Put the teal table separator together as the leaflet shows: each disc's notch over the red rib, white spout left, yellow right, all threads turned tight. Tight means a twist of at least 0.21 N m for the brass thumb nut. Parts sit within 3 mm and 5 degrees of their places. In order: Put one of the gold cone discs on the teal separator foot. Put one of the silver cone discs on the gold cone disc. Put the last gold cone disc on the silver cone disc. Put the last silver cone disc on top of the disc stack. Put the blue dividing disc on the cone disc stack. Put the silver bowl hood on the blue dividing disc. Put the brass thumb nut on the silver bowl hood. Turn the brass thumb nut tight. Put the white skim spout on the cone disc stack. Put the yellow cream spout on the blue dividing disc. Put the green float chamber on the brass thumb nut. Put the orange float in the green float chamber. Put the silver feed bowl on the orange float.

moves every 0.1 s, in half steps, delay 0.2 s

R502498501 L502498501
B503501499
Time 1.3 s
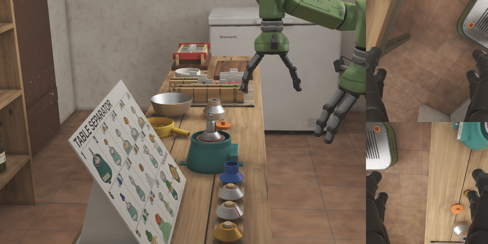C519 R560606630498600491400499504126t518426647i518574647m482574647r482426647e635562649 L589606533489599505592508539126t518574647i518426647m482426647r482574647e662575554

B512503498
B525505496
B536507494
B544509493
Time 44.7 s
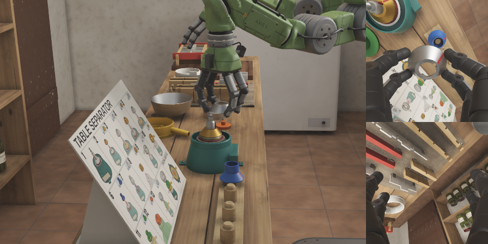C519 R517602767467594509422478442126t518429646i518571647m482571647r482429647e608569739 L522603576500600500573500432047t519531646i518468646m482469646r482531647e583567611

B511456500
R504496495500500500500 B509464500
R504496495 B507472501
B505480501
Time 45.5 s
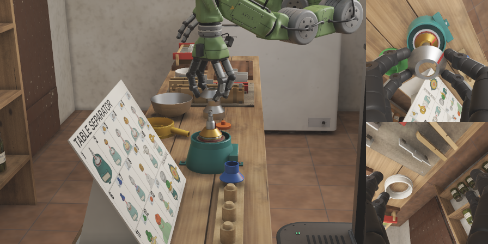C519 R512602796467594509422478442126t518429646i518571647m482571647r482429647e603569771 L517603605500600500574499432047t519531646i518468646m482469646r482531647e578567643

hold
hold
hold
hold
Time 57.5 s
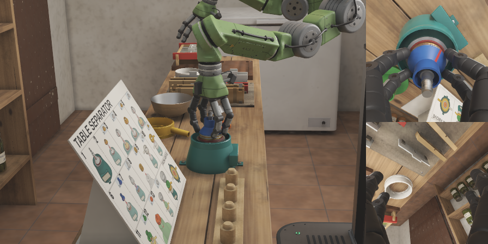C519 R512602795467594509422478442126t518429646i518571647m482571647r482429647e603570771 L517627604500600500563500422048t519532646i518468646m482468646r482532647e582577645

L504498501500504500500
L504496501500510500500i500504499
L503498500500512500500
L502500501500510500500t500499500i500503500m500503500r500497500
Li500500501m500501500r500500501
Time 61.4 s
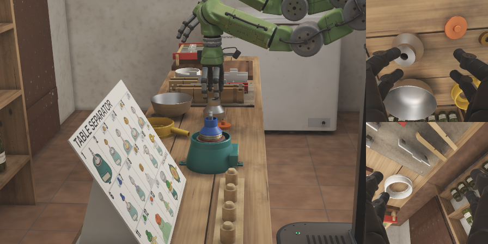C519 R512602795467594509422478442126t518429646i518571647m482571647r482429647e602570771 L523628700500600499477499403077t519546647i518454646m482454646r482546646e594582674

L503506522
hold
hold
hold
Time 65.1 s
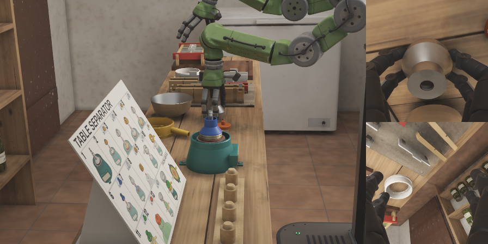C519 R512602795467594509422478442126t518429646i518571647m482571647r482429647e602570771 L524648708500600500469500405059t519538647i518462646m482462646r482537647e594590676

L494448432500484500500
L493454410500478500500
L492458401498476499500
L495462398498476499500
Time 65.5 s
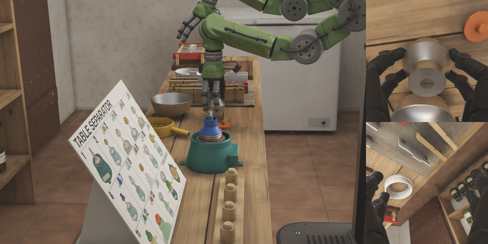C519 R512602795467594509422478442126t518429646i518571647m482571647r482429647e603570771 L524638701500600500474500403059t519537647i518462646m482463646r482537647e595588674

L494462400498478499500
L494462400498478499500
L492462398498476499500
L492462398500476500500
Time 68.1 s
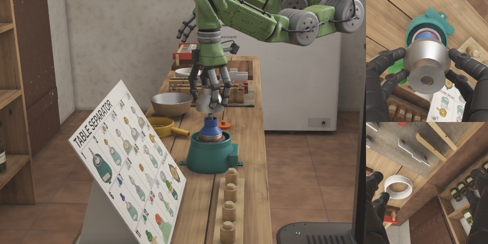C519 R512602795467594509422478442126t518429646i518571647m482571647r482429647e603570771 L517607604500600500550500413059t519537647i518462646m482463646r482537647e579568643

hold
L497504500
L494514498
L496532499e499514502
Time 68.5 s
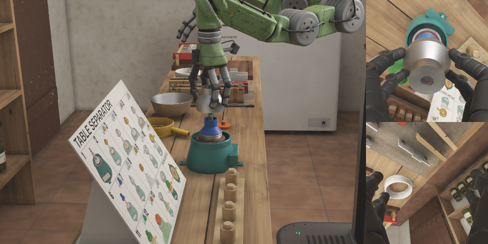C519 R512602795467594509422478442126t518429646i518571647m482571647r482429647e603570771 L517607604500600500550500413059t519537647i518462646m482463646r482537647e579568643

L500550500e506520505
L502560501
L503562502
L502552501
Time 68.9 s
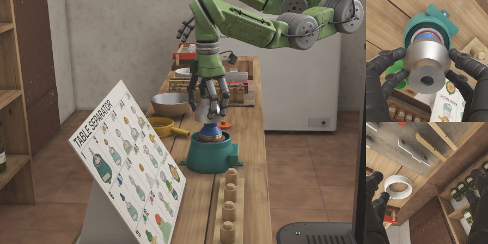C519 R512602795467594509422478442126t518429646i518571647m482571647r482429647e603570771 L516615604500600500550500413059t519537647i518462646m482463646r482537647e579570643

L503544502
L504536501
L504540501
hold
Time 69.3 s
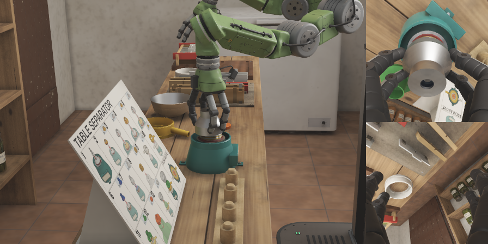C519 R512601795467594509422478442126t518429646i518571647m482571647r482429647e602570771 L516624604499600500550500413059t519538647i518462646m482463646r482537646e580576644

hold
L503514500
hold
hold
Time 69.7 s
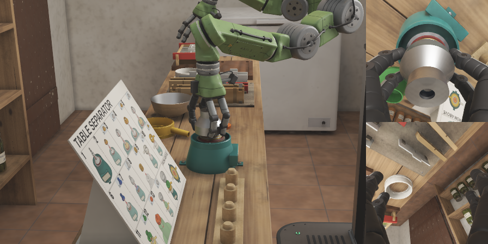C519 R512602795467594509422478442126t518429646i518571647m482571647r482429647e602570771 L515627604499600500550500413060t519538647i518462646m482463646r482537646e580578644

L504510501
L502506501
L502502501i501518497m501516498r501484497
L502500501t499491498i501513498m501512498r501488498
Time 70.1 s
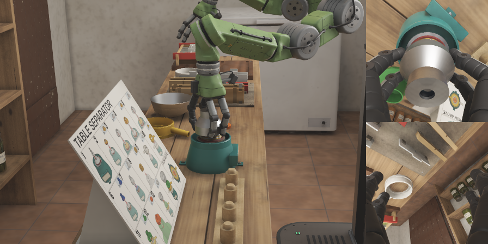C519 R512602795467594509422478442126t518429646i518571647m482571647r482429647e602570771 L515627604499600500550500413060t519538647i518462646m482463646r482537646e580578644

Lt500497500i500505500m500504500r500496500
L503500502t500501500i500499500m500499500r500501500
Lt500501500i500499500r500501500
Lt500501500i500498500m500498500r500501500
Lt500502500i500498500m500498500r500502500
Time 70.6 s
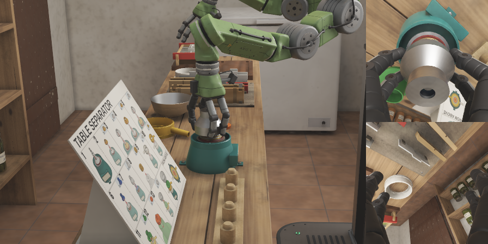C519 R512602795467594509422478442126t518429646i518571647m482571647r482429647e602570771 L515626604500600500550500413062t519539647i518462646m482463646r482538646e580578644

Lt500502500i500497500m500497500r500502500
Lt500502500i500498500m500498500
L503496500i500499500
L502492501
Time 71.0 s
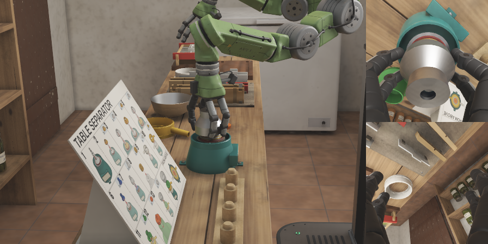C519 R512602795467594509422478442126t518429646i518571647m482571647r482429647e602570771 L515627604500600500550500413067t519542647i518459646m482460646r482540646e580578644

L502486501
L502484501
L502486501
hold
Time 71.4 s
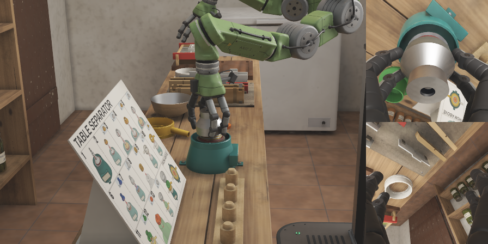C519 R512602795467594509422478442126t518429646i518571647m482571647r482429647e602570771 L515626604500600500550500413069t519543647i518458646m482459646r482541646e580577644

hold
L503498500
Lt499495499i500505500m500505500r500495500
Lt499495499
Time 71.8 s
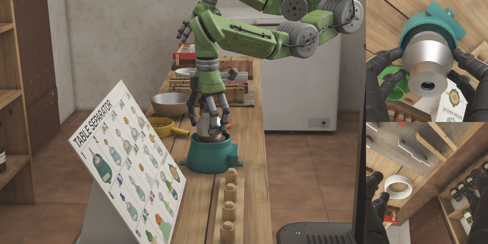C519 R512602795467594509422478442126t518429646i518571647m482571647r482429647e602570771 L515624604500600500550500413069t519543647i518458646m482459646r482541646e580576644

Lt500499500i500505500m500505500r500495500
Lt500499500i500502500m500501500r500499500
Lt500494500i500508500m500508500r500492500
Lt500488499i500515498m500514498r500485498
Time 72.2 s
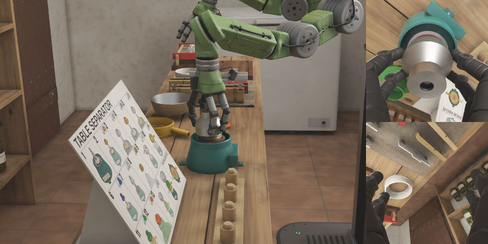C519 R512602795467594509422478442126t518429646i518571647m482571647r482429647e602570771 L515624604500600500550500413065t518541646i518460646m482462646r482538646e580576644

Lt500486498i500518497m500517497r500482497
Li500518497m500517497
L503496502t500488498
L503492502
L506492502
L509494504
L509496504
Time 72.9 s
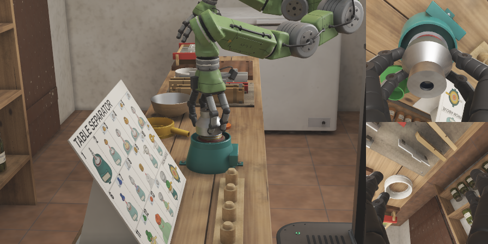C519 R512602795467594509422478442126t518429646i518571647m482571647r482429647e602570771 L515623604500600500550500413061t519539646i518461646m482464646r482537647e580576644

hold
hold
hold
L502498501498500503500
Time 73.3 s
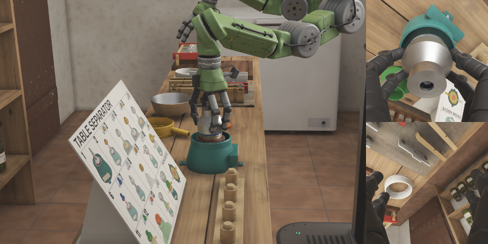C519 R512602795467594509422478442126t518429646i518571647m482571647r482429647e602570771 L517623604500600500550500413061t519539646i518461646m482464646r482537647e581576644

L502498501496500505500
L502504501497500508500
L503510500497500508500
L503516500
L502518501
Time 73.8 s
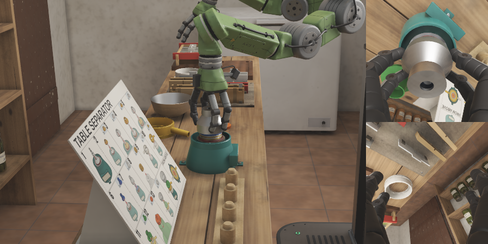C519 R512602795467594509422478442126t518429646i518571647m482571647r482429647e602570771 L516623604497600498550500413061t519539646i518461646m482464646r482537647e582578645

L502518501
L502516501
hold
hold
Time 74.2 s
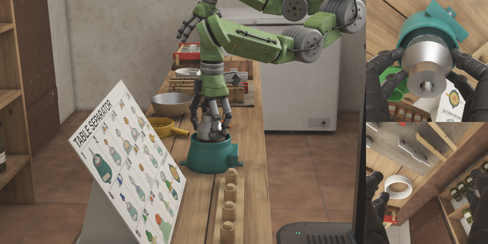C519 R512602795467594509422478442126t518429646i518571647m482571647r482429647e602570771 L516627604495600498550500413061t519539646i518461646m482464646r482537647e583581646

hold
L502500501t500491499i500514498m500513498r500487498
Lt500497500i500505500m500504500r500496500
Lt500501500i500499500m500499500r500501500
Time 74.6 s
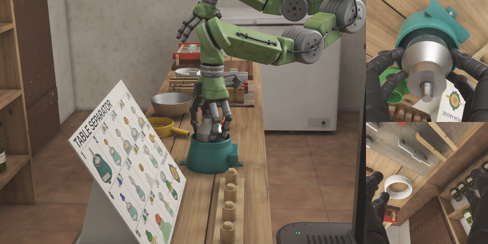C519 R512602795467594509422478442126t518429646i518571647m482571647r482429647e602570771 L516629604495600497550500413061t519539646i518461646m482464646r482536647e584581646

Lt500501500i500499500m500499500r500501500
Lt500502500i500498500m500498500r500502500
Lt500502500i500498500m500498500r500502500
Lt500506500i500494500m500493500r500507500
Lm500493500r500507500
Lt500504500i500496500
hold
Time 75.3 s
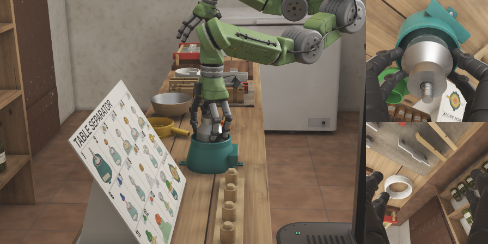C519 R512602795467594509422478442126t518429646i518571647m482571647r482429647e602570771 L516629604495600497550500413069t519543647i518458647m482460646r482541647e583581646

Li500497500
Li500496500
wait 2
L502476501i500495500
L502452501
L503426502i500499500
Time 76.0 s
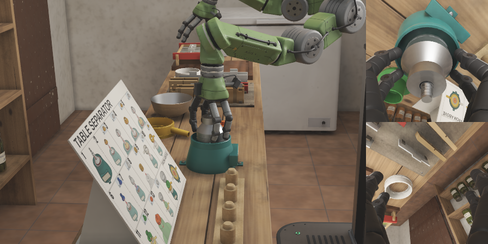C519 R512602795467594509422478442126t518429646i518571647m482571647r482429647e602570771 L516629604495600497550500413074t519546647i518456647m482454646r482546647e583581646

L504410511t500497500i500503500m500503500r500497500
L506410532500506497500t500496500i500505500
L506424555500512497500t500495500i500505500m500505500r500495500
L508468579500518497500t500496500i500505500m500504500r500496500e515478534
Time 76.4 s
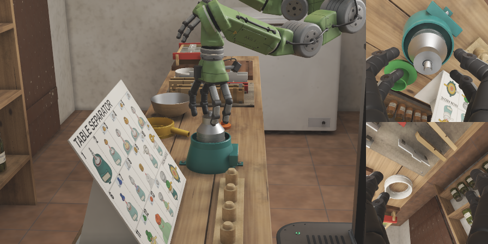C519 R512602795467594509422478442126t518429646i518571647m482571647r482429647e602570771 L516615605495600497550500413077t519546647i518453647m482455646r482546647e582575645

L510510593502520497500t500495500i500505500m500505500r500495500e524504541
L510542596502520497500t500495500i500505500m500505500r500495500e528522542
L510554593502518497500t500495500i500505500m500505500r500495500
L509558590501518496500t500496500i500505500m500505500r500495500
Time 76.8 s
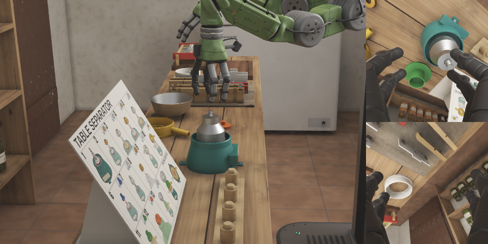C519 R512602795467594509422478442126t518429646i518571647m482571647r482429647e603570771 L517607619496600497540499408066t519540647i518459647m482460646r482541647e586571652

L509558590502520497500t500495500i500505500m500505500r500495500
L509558590501520498500t500495500i500505500m500505500r500495500
L509556587501518498500t500495500i500505500m500505500r500495500
L510556583501516498500t500496500i500505500m500505500r500495500
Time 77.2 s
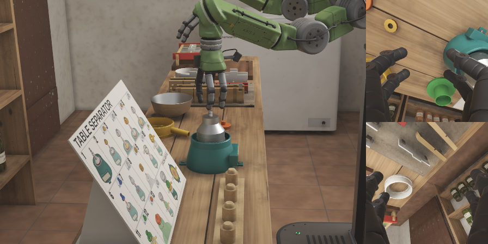C519 R512602795467594509422478442126t518429646i518571647m482571647r482429647e602570771 L519619639499600498527499404054t519534647i518464647m482465646r482535647e591578659

L509550574503516500500t500495500i500505500m500505500r500495500
L506536558503512500500t500495500i500505500m500505500r500495500
L505522536503508500500t500499500i500502500m500501500r500499500
L502510517t500496499i500507499m500506499r500493499
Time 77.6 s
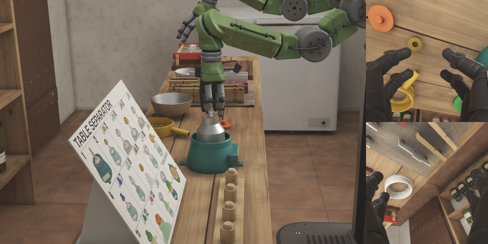C519 R512602795467594509422478442126t518429646i518571647m482571647r482429647e602570771 L520631656500600499515499401043t519528647i518470647m482471647r482529647e595585664

L504504505t500499500i500502500m500502500r500498500
L502498501500500500500t500497499i500505499m500504499r500495499
Lt500501500i500500501m500499500r500501500
L501498498i500499500
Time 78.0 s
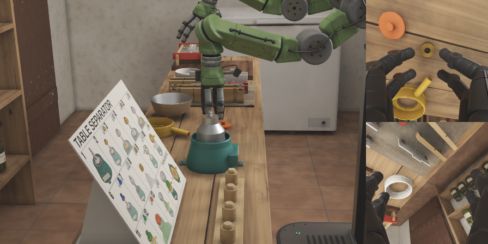C519 R512602795467594509422478442126t518429646i518571647m482571647r482429647e602570771 L520634661500600500511500401033t519524646i518475646m482476646r482524646e596586665

hold
Li500499500m500499501
hold
L501500498
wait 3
L503520500
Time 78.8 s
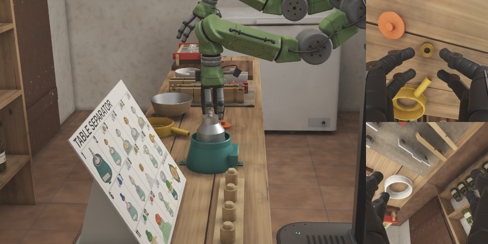C519 R512602795467594509422478442126t518429646i518571647m482571647r482429647e602570771 L520634661500600500511500401035t519525646i518474647m482475647r482525646e596586665

L503544500
L503558500
L503558500502502501500
L503544500
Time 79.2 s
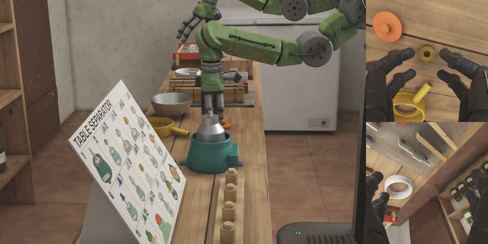C519 R512602795467594509422478442126t518429646i518571647m482571647r482429647e602570771 L520641661500600500511500401035t519525646i518474647m482475647r482525646e596588665

L503528500
L503512500
hold
L503502500
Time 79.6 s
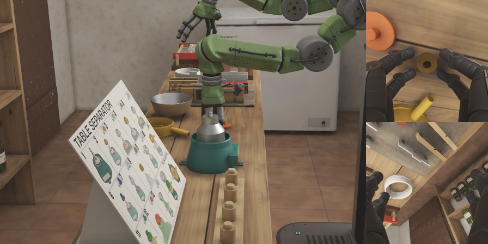C519 R512602795467594509422478442126t518429646i518571647m482571647r482429647e602570771 L521649661500600500510500401035t519525646i518475647m482475647r482525646e597591665

Lt500498500i500503500m500503500r500498500
Lt500493500i500508500m500509500r500492500
Lt500489500i500512500m500512500r500489500
Lt500489500i500512500m500512500r500488500
Lt500498500i500505499m500505499r500496499
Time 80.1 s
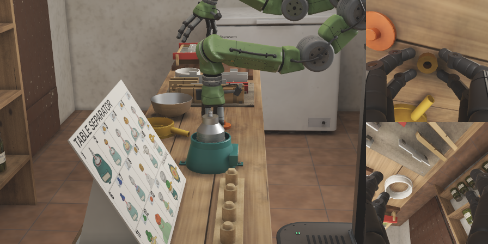C519 R512602795467594509422478442126t518429646i518571647m482571647r482429647e602570771 L521649661500600501510501401030t519522646i518477647m482477647r482523646e598591665

Lt500492497i500514495m500514495r500487495
Lt500485493i500522489m500523489r500478489
Lt500481492i500526487m500526487r500474487
Lt499485493i500522488r500477488
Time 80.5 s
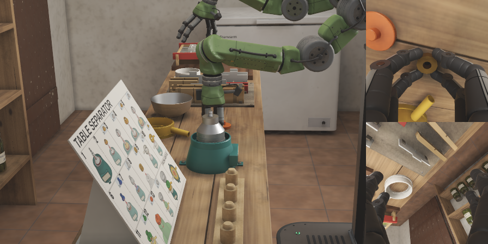C519 R512602795467594509422478442126t518429646i518571647m482571647r482429647e602570771 L521649661500600500510501401011t519514646i518487646m482488646r482513645e598592665

hold
Li500521489m500520489r500478489
Lt498489494m500519489
Li500520490m500519490r500479490
L500494500
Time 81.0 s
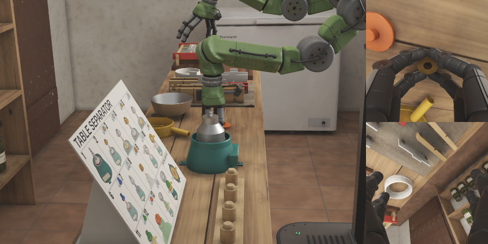C519 R512602795467594509422478442126t518429646i518571647m482571647r482429647e602570771 L521649661500600500510500401001t520508644i518491644m482493644r482510645e598592665

L501474498
L501450496500498500500t499490495i500519490m500518490r500480490
L499424484500496500500
L500408467500494500500
L497410445500488500500
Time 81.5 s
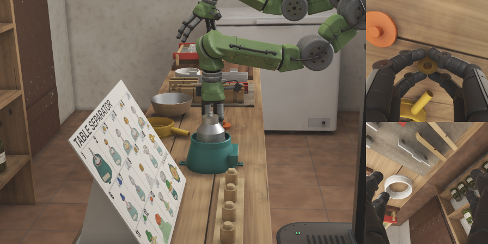C519 R512602795467594509422478442126t518429646i518571647m482571647r482429647e602570771 L520644661500600500511500401001t520508644i518491644m482493644r482510645e597590665

L495422424500484497500
L495434408500480497500
L494442400500478500500
L493448397500478500500
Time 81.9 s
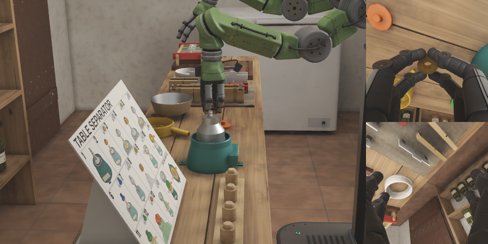C519 R512602795467594509422478442126t518429646i518571647m482571647r482429647e603570771 L520627650500600500519500402001t520508644i518491644m482493644r482510645e594583662

L495448398498478499500
L494448400498480499500
L494448400497480500500
L494450402499478502500
